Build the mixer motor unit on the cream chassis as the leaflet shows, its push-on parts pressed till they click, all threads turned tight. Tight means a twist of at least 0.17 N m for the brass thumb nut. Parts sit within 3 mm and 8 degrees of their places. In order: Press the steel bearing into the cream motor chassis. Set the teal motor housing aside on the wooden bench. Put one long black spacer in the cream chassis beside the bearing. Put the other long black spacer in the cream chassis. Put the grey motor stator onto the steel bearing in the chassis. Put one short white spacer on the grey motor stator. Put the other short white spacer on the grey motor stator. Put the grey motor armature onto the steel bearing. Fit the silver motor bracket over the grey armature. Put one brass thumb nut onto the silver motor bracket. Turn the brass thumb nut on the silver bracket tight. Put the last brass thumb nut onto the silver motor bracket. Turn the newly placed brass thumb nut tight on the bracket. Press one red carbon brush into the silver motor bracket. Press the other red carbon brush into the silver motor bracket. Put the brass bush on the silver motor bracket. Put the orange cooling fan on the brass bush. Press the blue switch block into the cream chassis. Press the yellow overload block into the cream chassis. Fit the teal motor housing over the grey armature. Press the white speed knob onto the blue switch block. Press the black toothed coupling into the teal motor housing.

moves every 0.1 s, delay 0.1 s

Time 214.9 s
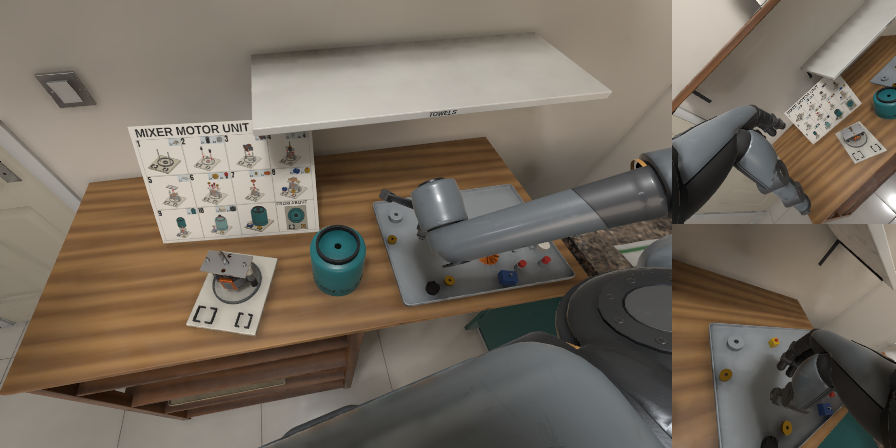C554 R554641349499600500558501582027t517525623i526569624m506569624r487540567e609543301 L395527282500600499500499400096t517513622i529394623m506393625r482393621e377546202 E480554

R530529464500501499500
R526529464
R521527466
R515521473
R509514482e501503499
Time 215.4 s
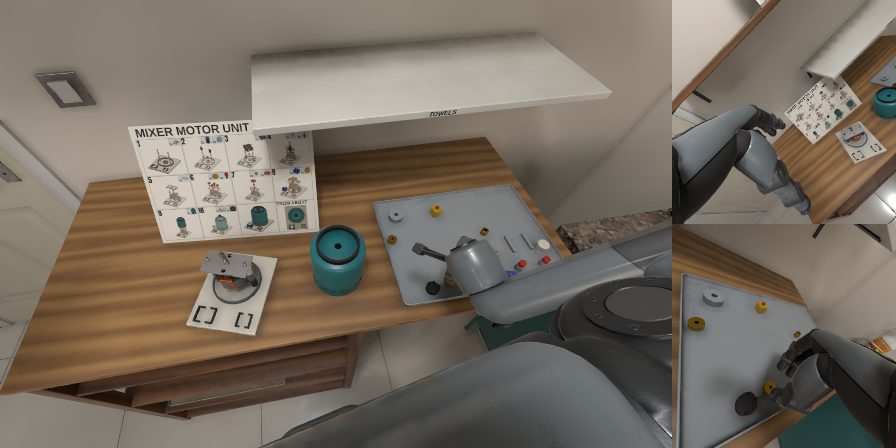C554 R568656330500600500558500581027t517525623i526569624m506569624r487540567e614544293 L395527282500600499500499400096t517513622i529394623m506393625r482393621e377546202 E480554

R504507491e500500501
Re500499501
R500500500
hold
hold
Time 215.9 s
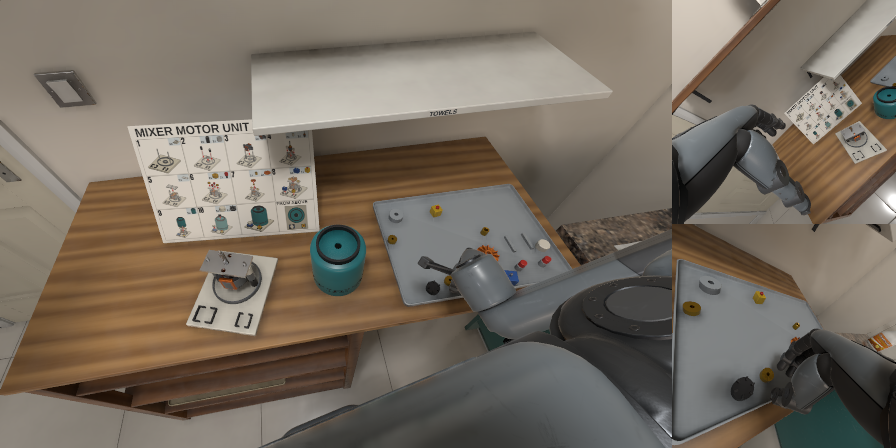C554 R570658327500600500559500581027t517525623i526569624m506569624r487540567e615544293 L395527282500600499500499400096t517513622i529394623m506393625r482393621e377546202 E480554

hold
R499506507
R498512514
R498515514
R499515509500499501500
R500514504
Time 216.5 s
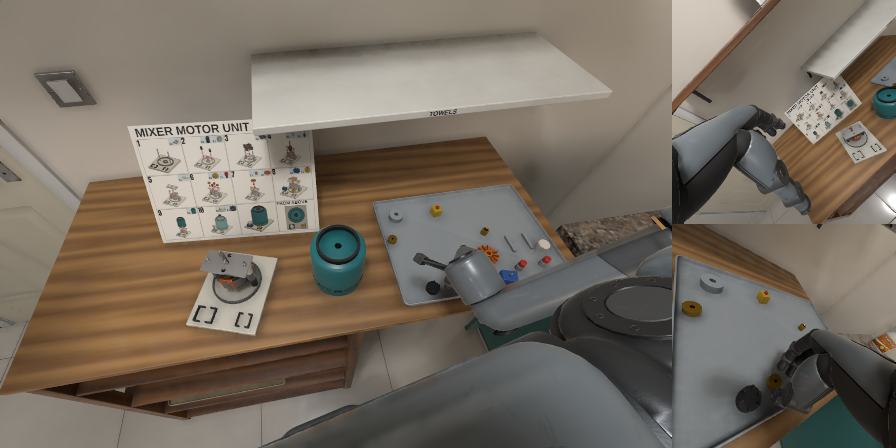C554 R569664332500600500558500581027t517525623i526569624m506569624r487540567e613548296 L395527282500600500500500400096t517513622i529394623m506393625r482393621e377546202 E480554

R500512501500500500500
R500507499
hold
hold
Rt500502500i500498500m500498500
R500500500t500504500i500496500m500496500
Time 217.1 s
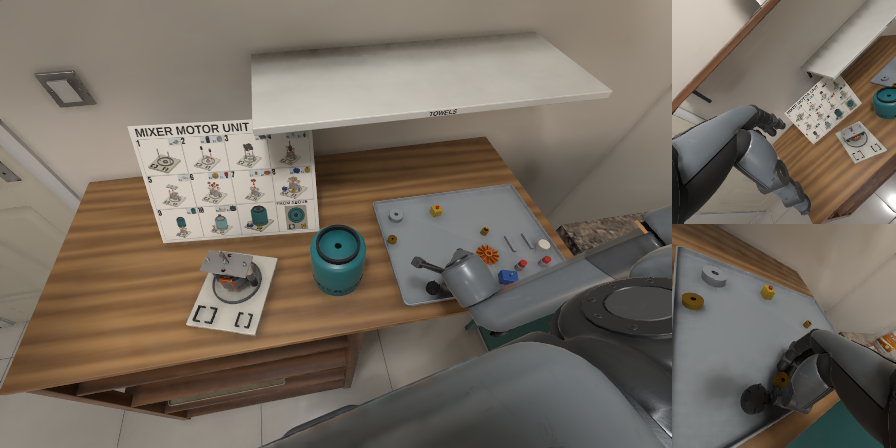C554 R569668332500600500558500581027t517525623i526569624m506569624r487540567e612552298 L395527282500600500500500400096t517513622i529394623m506393625r482393621e377546202 E480554

Rt500504500i500496500m500496500
Rt500504500i500496500m500496500
Rt500504500i500495500m500496500
Rt500498500m500501500
Rt500504499i500499499m500499499
